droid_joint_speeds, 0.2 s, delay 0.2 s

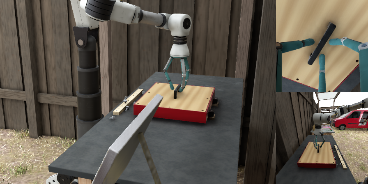R joints 73 43 -93 103 73 -78 60, 566 -182 94, 2 0 -100, 100 4 2, 40, tips 0 -27 199, 22 13 199, -22 13 199. Torso joints 486. Base. Camera 890 -1595 521, -33 90 -30, 94 35 0

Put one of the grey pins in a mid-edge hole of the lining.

[0.07, 0.08, 0.05, 0.16, 0.06, -0.10, 0.03, 0.77, 0.000, 0.000, 0.000, 0.000, 0.000, 0.000, 0.000, 0.000, 0.000, 0.000, 0.000, 0.000, 0.00]
